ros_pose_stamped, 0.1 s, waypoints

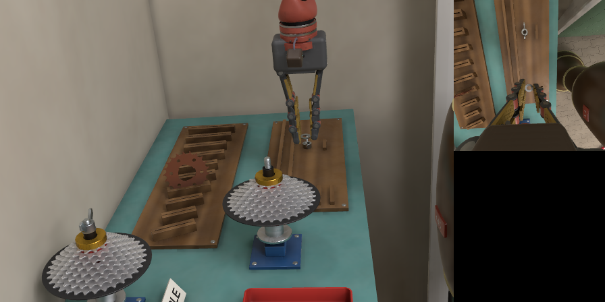R 402 -177 109, 0 -1 -100, -99 11 0, 17. Base. Camera 445 867 577, 9 -90 -43, -99 -4 -12
pose: {position: {x: 0.4018, y: -0.1774, z: 0.1087}, orientation: {x: 0.668, y: -0.744, z: 0.004, w: 0.006}}
gripper: {position: 0.0174}
base: {forward: 0.0000, left: 0.0000, turn_left: 0.000}

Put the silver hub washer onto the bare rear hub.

pose: {position: {x: 0.4111, y: -0.1509, z: 0.1204}, orientation: {x: 0.670, y: -0.742, z: -0.002, w: 0.005}}
gripper: {position: 0.0138}
base: {forward: 0.0000, left: 0.0003, turn_left: 0.001}
